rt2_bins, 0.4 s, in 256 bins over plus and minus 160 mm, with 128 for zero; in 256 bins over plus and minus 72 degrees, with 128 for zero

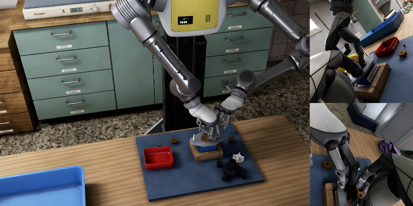R 603 -47 107, 0 0 -100, 63 78 0, 16, tips 16 35 134, 26 68 136, 7 66 135, -11 43 69. L 543 20 78, 30 -29 -91, -65 64 -42, 90, tips 10 2 134, 25 -103 135, 7 -105 135, -11 -43 71. Base. Camera 1642 -366 1061, -80 9 -59, 13 99 -3

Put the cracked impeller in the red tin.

0 127 128 141 128 128 128 254 128 132 126 128 127 127 128 126 127 128 128 126 128 128 128 128 128 128 72 128 128 128 128 128 128 129 129 127 128 128 128 128 128 128
